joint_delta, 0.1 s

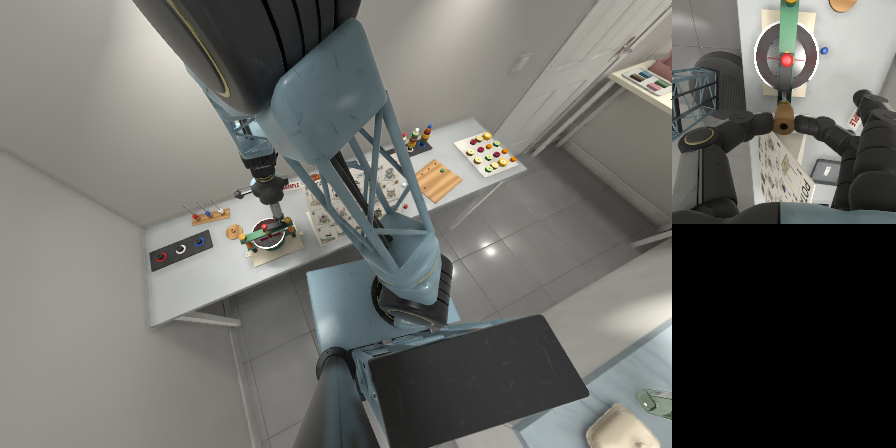R joints -58 25 -26 127 30 32 -3, 459 313 277, -3 7 -100, 98 20 -1, 20, tips 0 -23 158, 30 94 177, 0 21 159, -30 94 177. Torso joints 702. Base. Camera 2 191 982, 44 -10 -89, -22 -97 0

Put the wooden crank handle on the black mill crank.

R510504511504512489488485t500505498i500500500m500490495r500500500 B500500500
